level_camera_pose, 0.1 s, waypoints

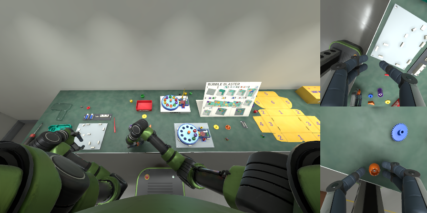R -167 788 228, 3 100 2, 86 -4 51, 37, tips 0 -28 145, 12 27 146, -12 27 146. L -478 653 192, 1 100 0, -34 0 94, 25, tips 0 22 146, 12 -21 147, -12 -21 147. Base. Head 0 54. Camera 1565, 0 81 58, 100 0 0
R458697307503600502586496551037t500500500i500500500m500500500 L380663298501600500466500594025t500500500i500500500m500500500 B500500500 E500500

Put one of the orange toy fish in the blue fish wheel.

R458697307503600502587496550032t500504500i500496500m500496500 L380663298501600500466500594026m500499500 B500501500 E499499
